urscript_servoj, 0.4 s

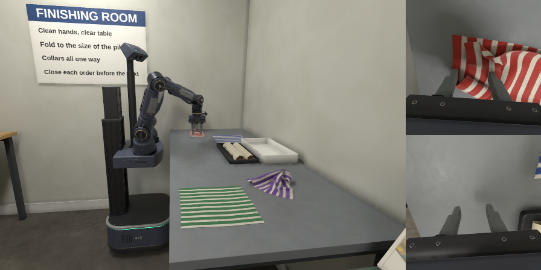R joints 6 18 26 104 -29 70 -58, 412 -164 86, 0 0 -100, 100 0 0, 45. L joints -8 25 -15 99 -20 56 6, 459 278 16, 0 4 -100, 0 -100 -4, 54. Torso joints 368. Base. Camera 235 -1595 401, 15 96 -22, 99 -15 1
servoj([0.0969, 0.3114, 0.4588, 1.8163, -0.5008, 1.2140, -1.0057]) # right
rq_move(151) # right
servoj([-0.1457, 0.4337, -0.2599, 1.7339, -0.3447, 0.9816, 0.1052]) # left
rq_move(129) # left
set_torso([0.368])
set_base([0.000, 0.000, 0.0000])

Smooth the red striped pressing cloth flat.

servoj([-0.1405, 0.4318, -0.2628, 1.7330, -0.3473, 0.9827, 0.0981]) # left
set_base([0.000, 0.000, 0.0001])
